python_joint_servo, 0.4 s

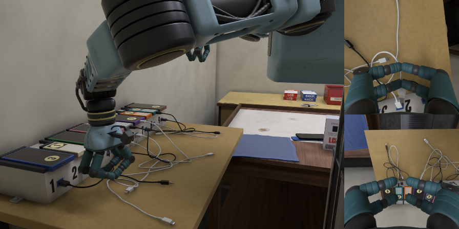R joints 78 61 -61 130 93 -106 -23, 374 -204 1125, 7 0 -100, 0 100 0, 13, tips 19 -14 109, 19 15 109, -19 15 109, -19 -14 109. L joints 75 58 -99 102 79 -75 -63, 435 267 895, -7 2 -100, 34 94 -1, 0, tips 19 5 109, 19 -6 109, -19 -5 109, -19 5 109. Torso joints 780. Base. Camera 79 779 1199, 36 -90 -24, -93 -37 -1
right.servo_j([1.363, 1.062, -1.069, 2.270, 1.626, -1.853, -0.394])
right.gripper.move(0.013)
right.move_thumb(0.019, -0.014, 0.109)
right.move_index(0.019, 0.015, 0.109)
right.move_middle(-0.019, 0.015, 0.109)
right.move_ring(-0.019, -0.014, 0.109)
left.servo_j([1.309, 1.006, -1.721, 1.779, 1.385, -1.303, -1.105])
left.gripper.move(0.000)
left.move_thumb(0.019, 0.005, 0.109)
left.move_index(0.019, -0.006, 0.109)
left.move_middle(-0.019, -0.005, 0.109)
left.move_ring(-0.019, 0.005, 0.109)
torso.move(0.780)
base.move(0.000, 0.000, 0.000)

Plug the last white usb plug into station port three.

right.move_index(0.019, 0.014, 0.109)
right.move_middle(-0.019, 0.014, 0.109)
right.move_ring(-0.019, -0.015, 0.109)
left.servo_j([1.277, 0.686, -1.678, 1.592, 1.385, -1.338, -0.763])
left.move_thumb(0.019, -0.001, 0.104)
left.move_index(0.019, 0.004, 0.101)
left.move_middle(-0.019, 0.004, 0.101)
left.move_ring(-0.019, -0.004, 0.101)
